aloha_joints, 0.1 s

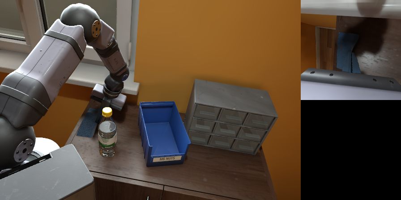R joints 60 54 93 27 41 -37, 348 -336 20, 22 21 -95, -67 -68 -31, 2. Torso joints 852. Camera -328 -14 738, 59 -52 -62, -59 -80 10
[1.046, 0.938, 1.626, 0.472, 0.711, -0.651, 0.01, 0.852]

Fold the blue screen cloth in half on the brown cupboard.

[1.046, 0.938, 1.627, 0.472, 0.711, -0.651, 0.14, 0.852]
